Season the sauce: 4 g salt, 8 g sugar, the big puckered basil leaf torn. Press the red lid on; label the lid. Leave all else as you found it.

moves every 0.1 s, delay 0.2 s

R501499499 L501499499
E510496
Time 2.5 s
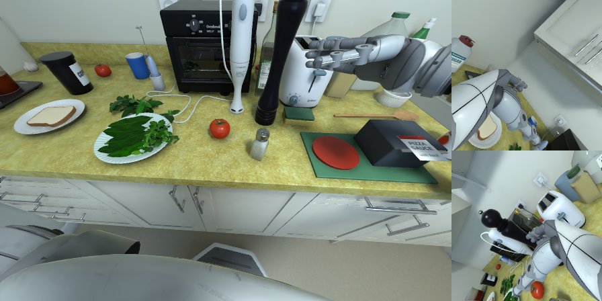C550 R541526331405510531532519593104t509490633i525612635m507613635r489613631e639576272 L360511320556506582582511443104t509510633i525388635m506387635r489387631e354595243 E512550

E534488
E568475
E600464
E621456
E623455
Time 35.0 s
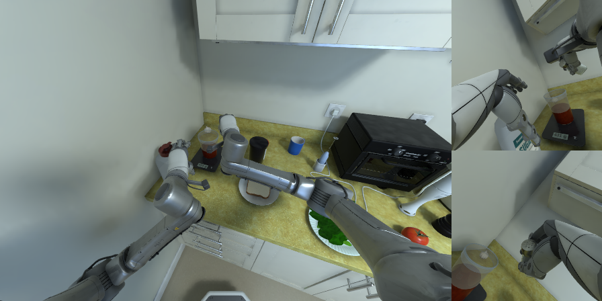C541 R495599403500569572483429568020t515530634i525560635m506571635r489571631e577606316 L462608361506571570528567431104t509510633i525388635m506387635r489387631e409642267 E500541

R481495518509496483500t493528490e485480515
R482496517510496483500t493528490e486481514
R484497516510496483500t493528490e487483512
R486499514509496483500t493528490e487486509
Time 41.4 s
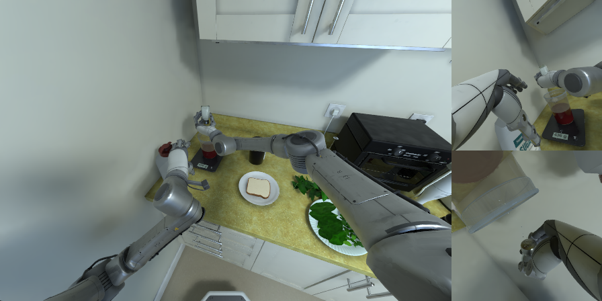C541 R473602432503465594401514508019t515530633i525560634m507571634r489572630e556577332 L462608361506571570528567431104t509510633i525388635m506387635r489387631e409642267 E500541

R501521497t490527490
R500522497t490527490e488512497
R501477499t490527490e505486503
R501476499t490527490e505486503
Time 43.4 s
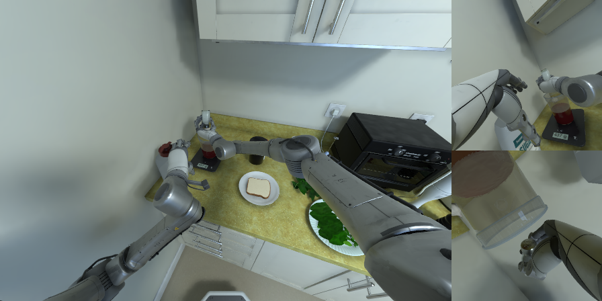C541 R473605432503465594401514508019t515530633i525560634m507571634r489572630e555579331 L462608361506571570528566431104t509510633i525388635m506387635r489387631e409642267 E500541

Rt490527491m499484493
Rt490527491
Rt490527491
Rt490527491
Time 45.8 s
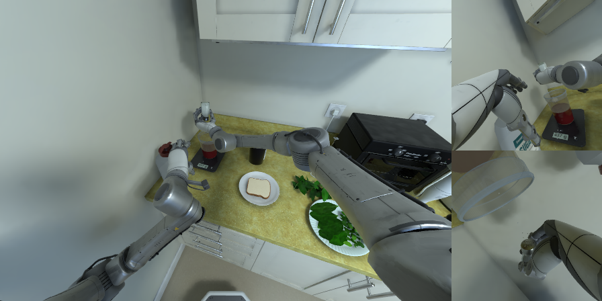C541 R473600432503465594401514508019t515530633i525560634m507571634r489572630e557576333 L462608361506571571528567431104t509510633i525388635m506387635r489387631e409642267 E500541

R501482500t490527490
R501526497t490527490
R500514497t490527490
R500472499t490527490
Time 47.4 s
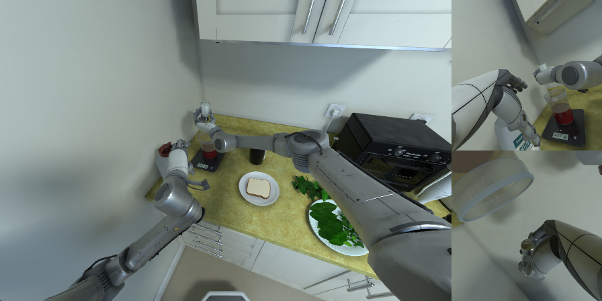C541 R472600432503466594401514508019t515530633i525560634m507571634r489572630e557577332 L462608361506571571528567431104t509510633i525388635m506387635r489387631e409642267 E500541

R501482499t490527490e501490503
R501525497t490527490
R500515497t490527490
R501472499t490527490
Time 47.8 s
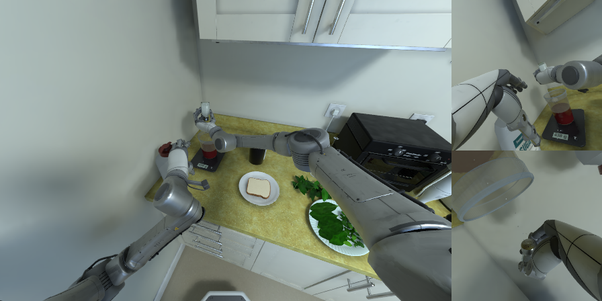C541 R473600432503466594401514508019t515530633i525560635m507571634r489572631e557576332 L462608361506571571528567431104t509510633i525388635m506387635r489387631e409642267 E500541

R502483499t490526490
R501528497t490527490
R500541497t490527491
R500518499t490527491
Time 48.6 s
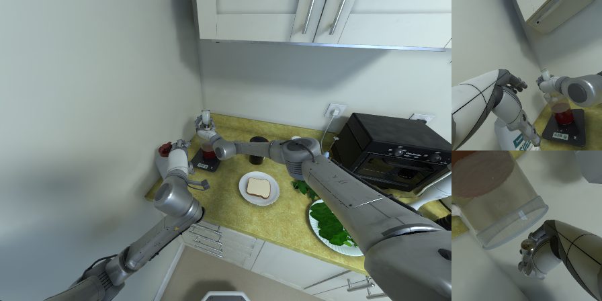C541 R473606432503465594401514508020t515530633i525560634m507571634r489572631e556580331 L462608361506571570528566431104t509510633i525388635m506387635r489387631e409642267 E500541

Rt490527490
Rt490527490
Rt490527490
Rt490527491r501494498
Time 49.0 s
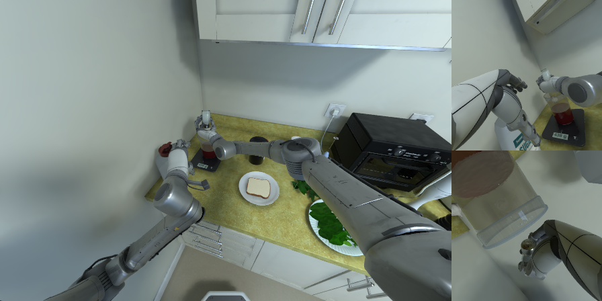C541 R473606432503465594401514508019t515530633i525560635m507571634r489572631e556580331 L462608361506571570528566431104t509510633i525388635m506387635r489387631e409642267 E500541

Rt490527491
Rt490527490
Rt490527490
Rt490527490
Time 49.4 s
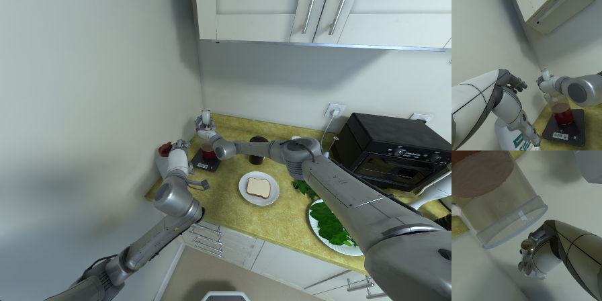C541 R473605432503465594401514508020t515530633i525560634m507571634r490572630e556580331 L462608361506571570528567431104t509510633i525388635m506387635r489387631e409642267 E500541

Rt490527490
Rt490527491
Rt490527491
Rt490527490
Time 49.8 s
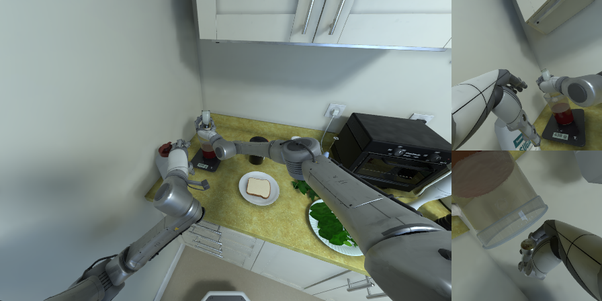C541 R473605432503465594401514508019t515530633i525560634m507571634r490572630e556580331 L462608361506571570528566431104t509510633i525388635m506387635r489387631e409642267 E500541

Rt490527490
Rt490527490
Rt490527491
Rt490527491
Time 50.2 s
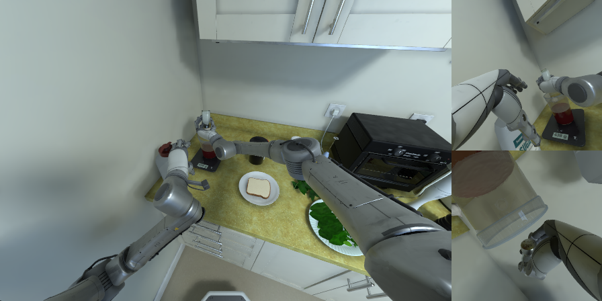C541 R473605432503465594401514508019t515530633i525560634m507571634r490572630e556580331 L462608361506571570528566431104t509510633i525388635m506387635r489387631e409642267 E500541

Rt490527491
Rt490527490
R501480498t490527490e503488504
R501453498t490527490e512473508
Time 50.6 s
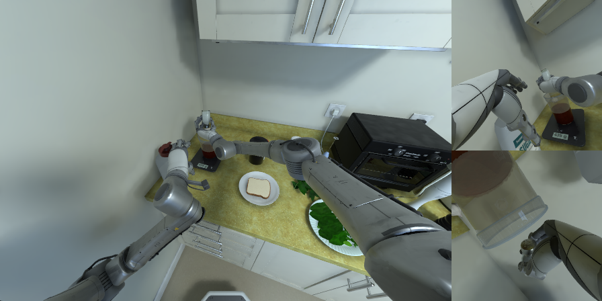C541 R473605432503465594401514508020t515530633i525560634m507571634r490572630e556580331 L462608361506571570528566431104t509510633i525388635m506387635r489387631e409642267 E500541

R501466498t490527490
R501516498t490527490
R500525498t490527491
R500481499t490527491
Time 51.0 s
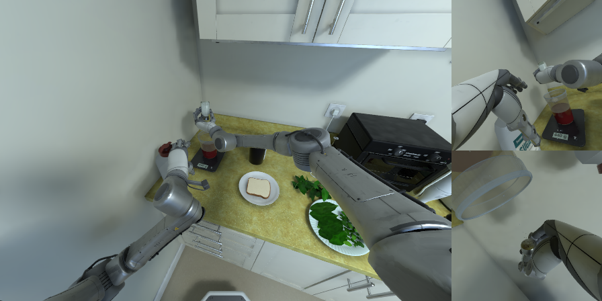C541 R473598432503466594401514508019t515530633i525560634m507571634r490572630e558576333 L462608361506571571528567431104t509510633i525388635m506387635r489387631e409642267 E500541

R501473499t490527491r500495499
R502516497t490527490
R501524496t490527490
R500481499t490527490r500494498e501488503
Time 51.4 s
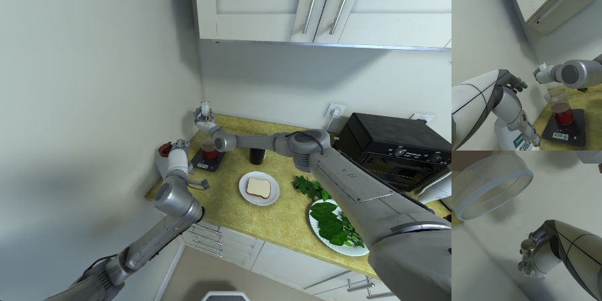C541 R473598432503466594401514508019t515530633i525560634m507571634r489572631e558576332 L462608361506571571528567431104t509510633i525388635m506387635r489387631e409642267 E500541

R501474500t490527490
R501517497t490527491
R501543496t490527491
R500526498t490527490
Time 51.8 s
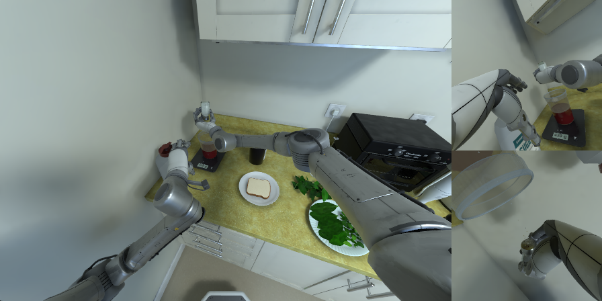C541 R473599432503466594401514508019t515530633i525560634m507571634r489572630e558576332 L462608361506571570528567431104t509510633i525388635m506387635r489387631e409642267 E500541

Rt490527490
Rt490527490
Rt490527490
Rt490527490
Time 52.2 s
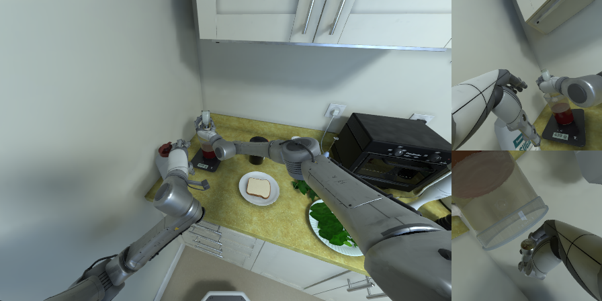C541 R473606432503465594401514508019t515530633i525560634m507571634r489572630e555580331 L462609361506571570528566431104t509510633i525388635m506387635r489387631e409642266 E500541

Rt490527490
Rt490527491
R502499499498501504500t490527491
R503498499496501508500t490527490
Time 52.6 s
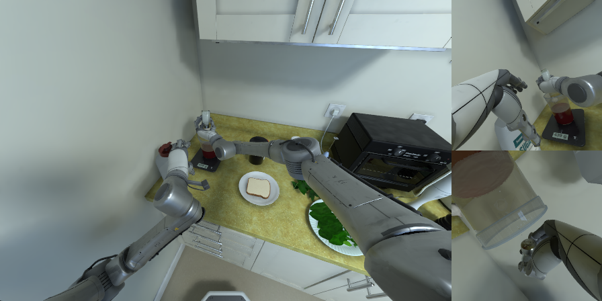C541 R473606432503465594401514508019t515530633i525560634m507571634r489572630e555580331 L462609361506571570528566431104t509510633i525388635m506387635r489387631e409642267 E500541

R504499499494502512500t490527490
R505499499492503514500t490527490
R504500499491503516500t490527490
R504498500492503516500t490527490
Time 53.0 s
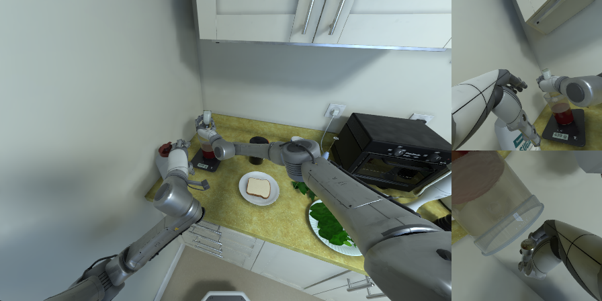C541 R474606432510474596401500510019t515530633i525560634m507571634r489572630e556583330 L462608361506571570528566431104t509510633i525388635m506387635r489387631e409642267 E500541

R504499500492503516500t490527490
R505499500492503516500t490527490
R505499500492503516500t490527490r501495499
R506499499492504516500t490527490
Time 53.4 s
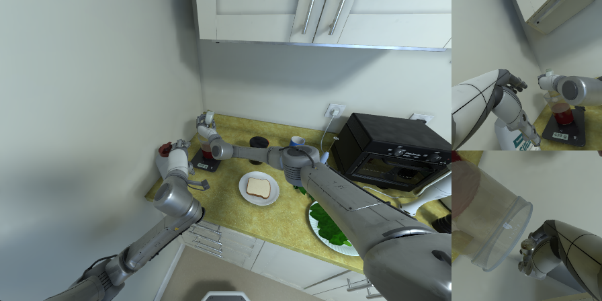C541 R476607433518490598404479516019t515530633i525560634m507571634r489572630e555586329 L462609361506571570528566431104t509510633i525388635m506387635r489387631e409642267 E500541

R505498499492504516500t490527490e497505498
R504498498492503516500t490527490
R504498497492503516500t490527490
R504498496491503516500t490527490
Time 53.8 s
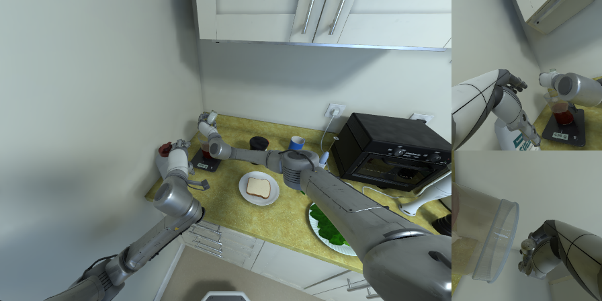C541 R478608434524506597412460524019t515530633i525560634m507571634r490572631e555589328 L462608361506571570528566431104t509510633i525388635m506387635r489387631e409642267 E500541

R504498496491503516500t490527490
R504498496492503516500t490527490
R504498496492503516500t490527490
R504497496492503516500t490527490
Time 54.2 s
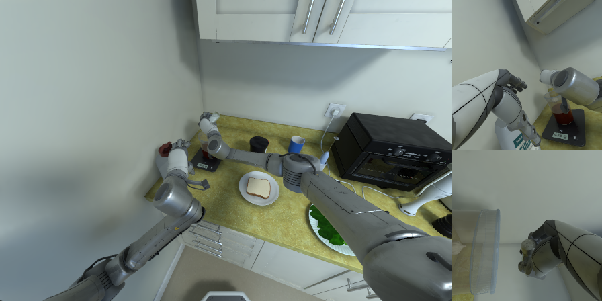C541 R479608433524524594424444534019t515530633i525560634m507571634r490572631e556593326 L462608361506571570528566431104t509510633i525388635m506387635r489387631e409642267 E500541

R505498497492504516500t490527490r500494498
R505499496492504516500t490527490
R505498496492503516500t490527490e500504498
R506498495492503516500t490527490
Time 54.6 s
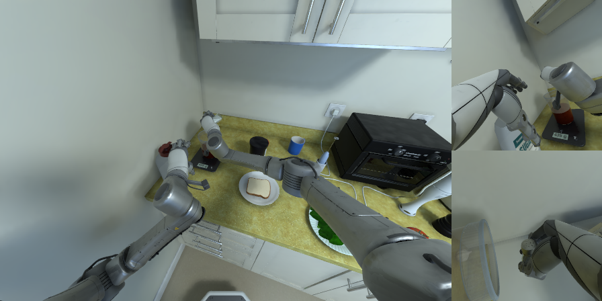C541 R481609432521541589441433545019t515530633i525560634m507571634r489572630e557596325 L462608361506571570528566431104t509510633i525388635m506387635r489387631e409642267 E500541

R509497492492503516500t490527490
R511498486492503516500t490527490
R515497481492504515500t490527490
R518496477492504515500t490527490
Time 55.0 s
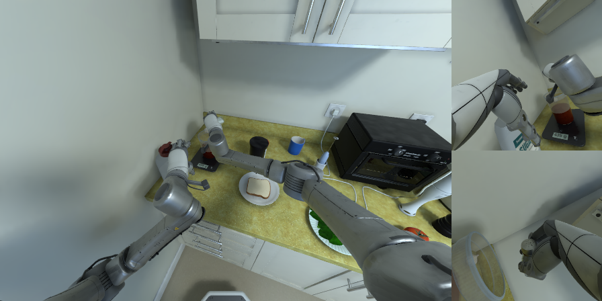C541 R483610428513555582459428555019t515530633i525560634m507571634r489572630e560599323 L462608361506571570528566431104t509510633i525388635m506387635r489387631e409642267 E500541

R520496475492503516500t490527490e522513490
R520497473492503516500t490527490e522514489
R521497473491503516500t490527490e521515487
R520497473491504516500t490527490e519516486
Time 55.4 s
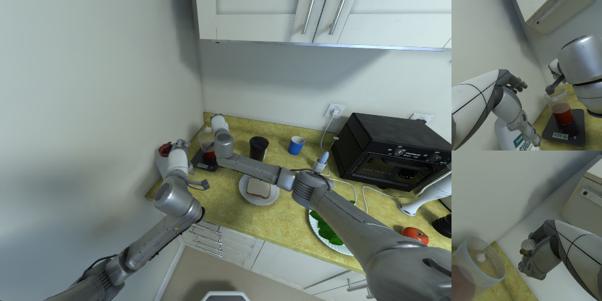C541 R490609419503567574478428566019t515530633i525560634m507571634r489572630e569606318 L462608361507571570528566431104t509510633i525388635m506387635r489387631e409642267 E500541

R520497473492504516500t490527490e518515485
R520498473492504515500t490527490
R521498472491503515500t490527490
R521498472491503516500t490527490
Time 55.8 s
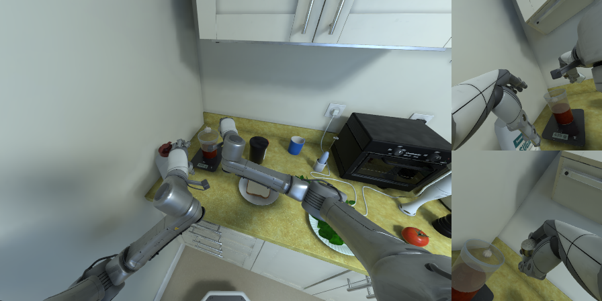C541 R498609408490574566498434575019t515530633i525560634m507571634r489572630e577612312 L462608361507571570528566431104t509510633i525388635m506387635r489387631e409642267 E500541

R521498473491503516500t490527490
R520498473492504516500t490527490e515514482
R520498473492504515500t490527490
R521498473491503515500t490527490
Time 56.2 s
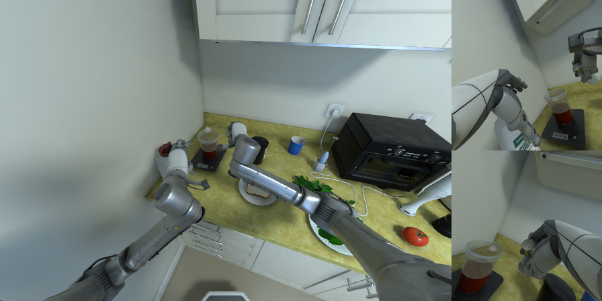C541 R505608396474578557515445582019t515530633i525560634m507571634r489572630e584619304 L462608361506571570528566431104t509510633i525388635m506387635r489387631e409642267 E500541

R521499472491503516500t490527490
R520499472491503516500t490527490
R520499472491504516500t490527490
R520499473491503516500t490527490e512511478
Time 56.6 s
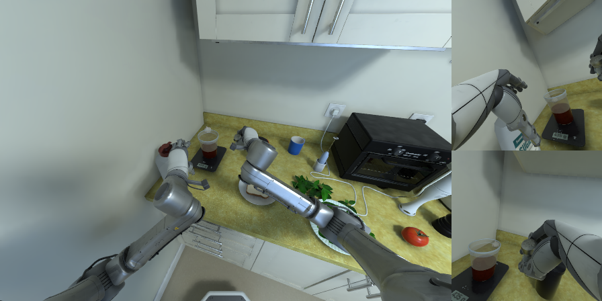C541 R513608385459577549530461587019t515530633i525560634m507571634r489572630e589625295 L462608361506571570528566431104t509510633i525388635m506387635r489387631e409642267 E500541

R520500473491503515500t490527490e513510477
R520499473491503515500t490527490e513510476
R520499473491503516500t490527490
R519500473492503516500t490527490
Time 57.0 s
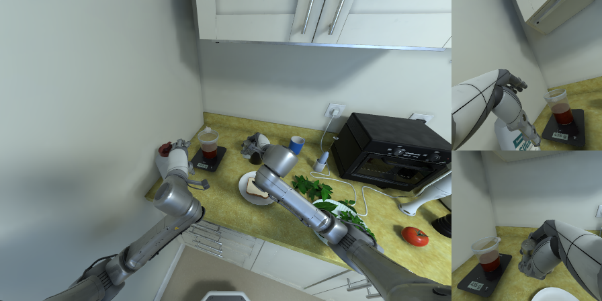C541 R521608374444571542541480589019t515530633i525560634m507571634r489572630e594630284 L462608361506571570528566431104t509510633i525388635m506387635r489387631e408642267 E500541

R517500476493503513500t490527490
R514499480494503510500t490527490
R508499488496501506500t490527490
Rt490527490
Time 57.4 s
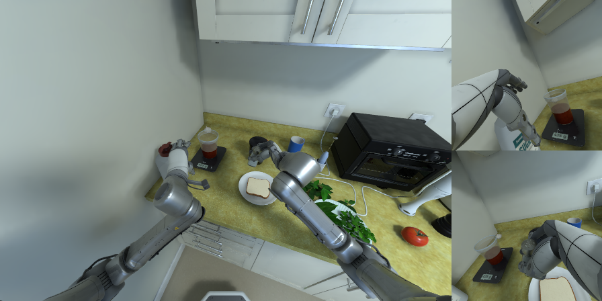C541 R527608365432563538547498588019t515530633i525560634m507571634r489572630e596635274 L462608361506571570528567431104t509510633i525388635m506387635r489387631e408642268 E500541

Rt490527490
Rt490527490
Rt490527490
Rt490527490
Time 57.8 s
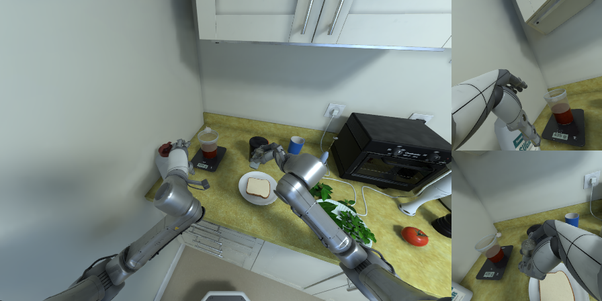C541 R528608363431562537547500588019t515530633i525560634m507571634r489572630e597635273 L462608362506571570528566431104t509510633i525388635m506387635r489387631e409642267 E500541

Rt490527490
R499499499t490527490
Rt490527490
Rt490527490
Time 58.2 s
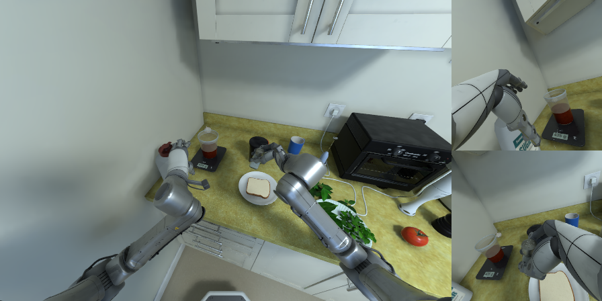C541 R528608364431562537547500588019t515530633i525560634m507571634r489572630e597635273 L462608361506571570528567431104t509510633i525388635m506387635r489387631e408642267 E500541

Rt490527490
Rt490527490
Rt490527490 B499498499
Rt490527490 B497491494
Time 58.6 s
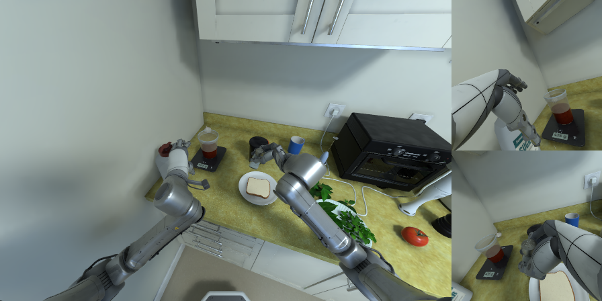C541 R528608364431562537547500588019t515530633i525560634m507571634r489572630e597635273 L462608361506571570528567431104t509510633i525388635m506387635r489387631e409642267 E500541

Rt490527490 B492480487
R503498498500500501500t490527490 B488468479
Rt490527490 B483458473
Rt490527490 B480449467
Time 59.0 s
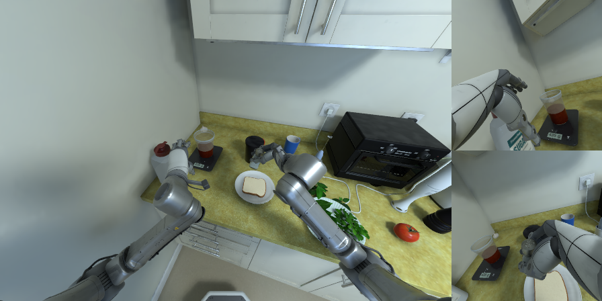C541 R528608363431562537547500588019t515530633i525560634m507571634r489572630e599635272 L463609361507571570528566431104t509510633i525388635m506387635r489387631e411642267 E500541

Rt490527490 B477443463
Rt490527490 B475438460
Rt490527490 B474437459
Rt490527490 B474437458
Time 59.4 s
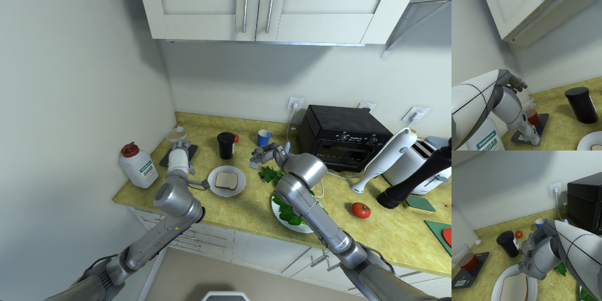C541 R527608363430562537547500588019t515530633i525560634m507571634r489572630e597635273 L462608361506571570528566431104t509510633i525388635m506387635r489387631e409642267 E500541

Rt490527490 B475440460
R499499499t490527490 B477444463
Rt490527490 B481451468
Rt490527490 B484459473
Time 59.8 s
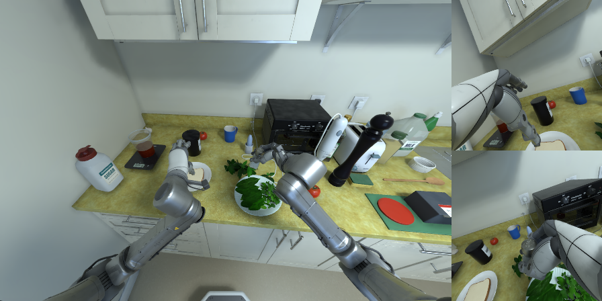C541 R527608364430561537547500588019t515530633i525560634m507571634r489572630e596635273 L462608361506571570528567431104t509510633i525388635m506387635r489387631e407642267 E500541

Rt490527490 B488469480
Rt490527490 B493481488
Rt490527490 B497492495
Rt490527490
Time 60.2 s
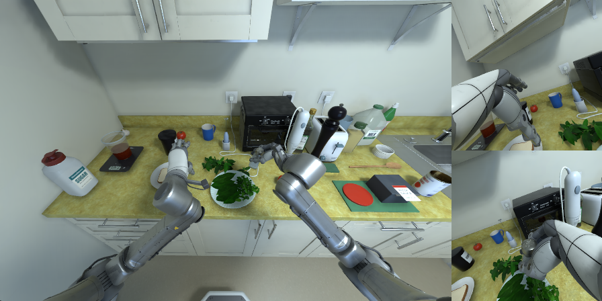C541 R527608364430561537547500589019t515530633i525560634m507571634r489572630e595635274 L461608362506571571528567431104t509510633i525388635m506387635r489387631e406642268 E500541

Rt490527490
Rt490527490
Rt490527490
Rt490527490
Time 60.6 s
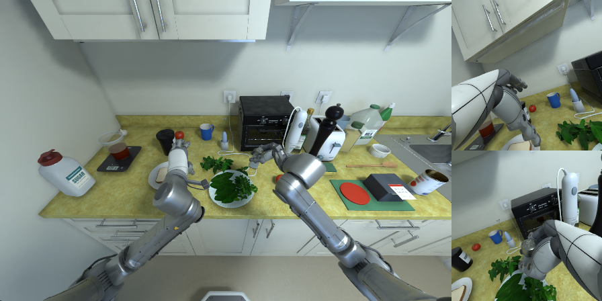C541 R528608364430562536547500588019t515530633i525560634m507571634r489572630e598635273 L462609361506571570528566431104t509510633i525388635m506387635r489387631e409642267 E500541

Rt490527490
Rt490527490
Rt490527490
Rt490527490
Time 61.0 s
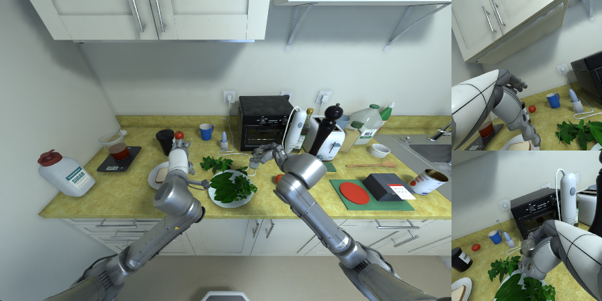C541 R528608364430562537547500588019t515530633i525560634m507571634r489572630e597635273 L462608361506571570528567431104t509510633i525388635m506387635r489387631e408642267 E500541

Rt490527490
R509502497500500499500t490527490
R522507495499500498500t490527490
R537512493498500498500t490527490
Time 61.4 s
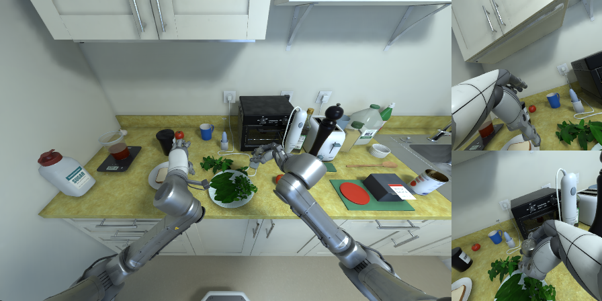C541 R529608363431562537547500588019t515530633i525560634m507571634r489572630e598635272 L462608361506571570528567431104t509510633i525388635m506387635r489387631e409642267 E500541

R548516491498501497500t490527490
R553518490498501496500t490527490e538488463
R554519490498500496500t490527490e538484462
R554519490498500496500t490527490e535482463
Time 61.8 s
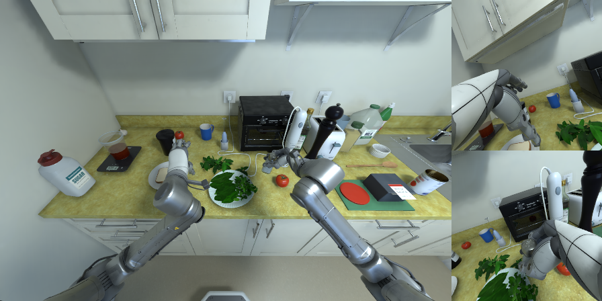C541 R546615361433566535547501588019t515530633i525560634m507571634r489572630e610632259 L462608361506571570528567431104t509510633i525388635m506387635r489387631e408642267 E500541

R553519490498501496500t490527490e531482464
R553518490497501495500t490527490
R553518490497501495500t490527490
R553520491498501496500t490527490
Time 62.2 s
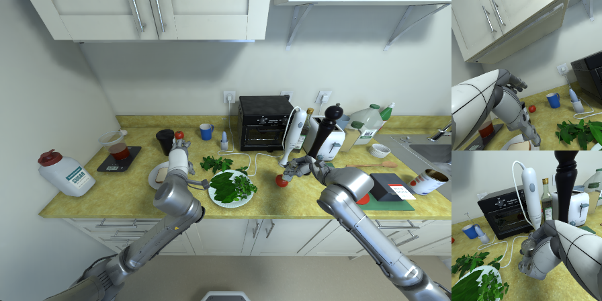C541 R569624357437571533547501588019t515530633i525560634m507571634r489572630e624624244 L462608362506571570528567431104t509510633i525388635m506387635r489387631e408642268 E500541

R552521491498501496500t490527490
R546528492498501496500t490527490
R536536493498501497500t490527490
R522540495499501498500t490527490
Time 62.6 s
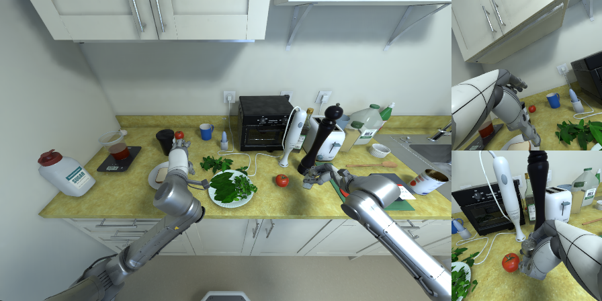C541 R590634354441575531548501588019t515530633i525560634m507571634r489572630e631617232 L462608362506571570528567431104t509510633i525388635m506387635r489387631e408642268 E500541

R509534497t490527490
R501526498t490527490
R498517499t490527490
R499511499t490527490
